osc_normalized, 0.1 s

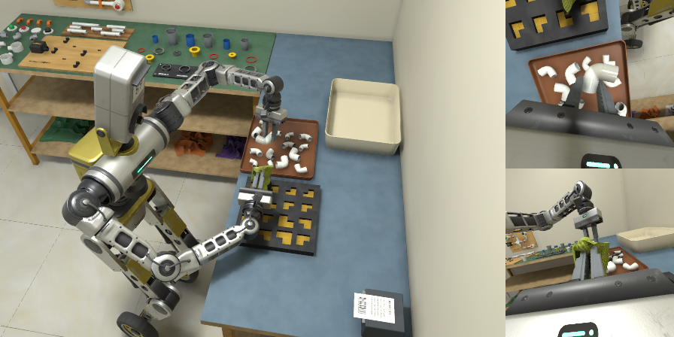R 405 229 159, -25 94 21, 97 26 0, 6. L 346 434 137, 6 -25 -97, -99 13 -10, 27. Base. Camera 855 -704 1292, -31 61 -73, 90 44 -2

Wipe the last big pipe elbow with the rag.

[0.000, 0.000, 0.000, 0.000, 0.000, 0.000, 0.92, 0.049, -0.154, 0.067, -0.121, 0.030, 0.122, 0.99, 0.000, 0.000, 0.000]
